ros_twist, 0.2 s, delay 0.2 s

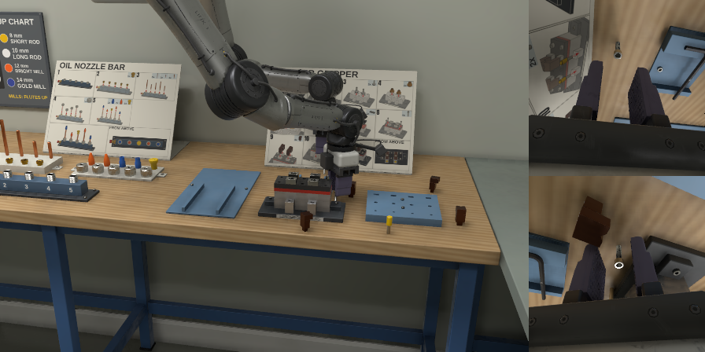R 440 26 35, 0 0 -100, 49 -87 0, 30. L 384 213 79, 0 0 -100, -1 -100 0, 30. Base. Camera 500 -1310 573, -17 92 -36, 98 18 0

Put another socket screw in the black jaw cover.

right_twist: {linear: {x: 0.002, y: -0.001, z: 0.000}, angular: {x: 0.00, y: 0.00, z: -0.02}}
right_gripper: {position: 0.000}
left_twist: {linear: {x: 0.000, y: 0.000, z: 0.000}, angular: {x: 0.00, y: 0.00, z: 0.00}}
left_gripper: {position: 0.030}
cmd_vel: {linear: {x: 0.000, y: 0.000}, angular: {z: 0.00}}
